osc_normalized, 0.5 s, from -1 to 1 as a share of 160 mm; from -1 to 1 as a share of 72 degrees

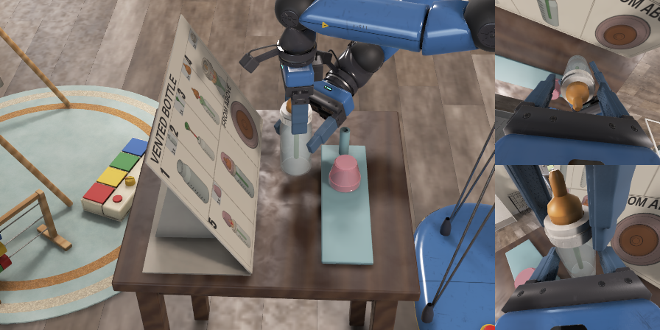R 530 70 81, 59 73 -34, 78 -63 1, 72. L 532 72 141, 0 0 -100, 16 -99 1, 80. Camera 505 1159 1011, 8 -73 -68, -100 -8 -4

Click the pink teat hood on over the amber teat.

[-0.038, -0.047, 0.024, 0.000, 0.000, 0.013, -0.80, -0.006, 0.005, 0.079, 0.005, 0.008, -0.014, -0.71]
